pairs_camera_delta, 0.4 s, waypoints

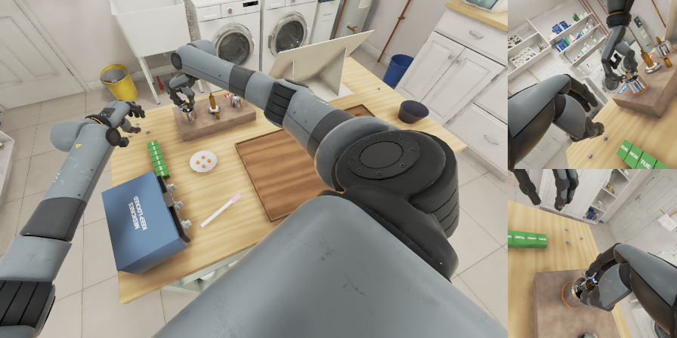R -263 -251 785, -1 55 83, -95 -26 16, 30, tips 17 23 124, 25 69 125, 6 71 125, -14 43 56. L -388 -158 687, 4 10 99, -8 99 -10, 32, tips 17 -23 124, 26 -71 125, 6 -71 124, -15 -71 121. Base. Head -40 57. Camera 634, 0 -55 -83

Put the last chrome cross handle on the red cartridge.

R: position x=+0 y=+0 z=+0 grip=+7 thumb thumb_x=+0 thumb_y=-4 thumb_z=+0 index index_x=+1 index_y=+6 index_z=+0 middle middle_x=+0 middle_y=+2 middle_z=+0 ring ring_x=+0 ring_y=-3 ring_z=+9 | L: position x=+0 y=+0 z=+0 grip=+1 thumb thumb_x=+0 thumb_y=+0 thumb_z=+0 index index_x=+0 index_y=+0 index_z=+0 middle middle_x=+0 middle_y=+1 middle_z=+0 ring ring_x=+0 ring_y=+0 ring_z=+0 | base forward=+0 left=+0 turn_left=+0.0
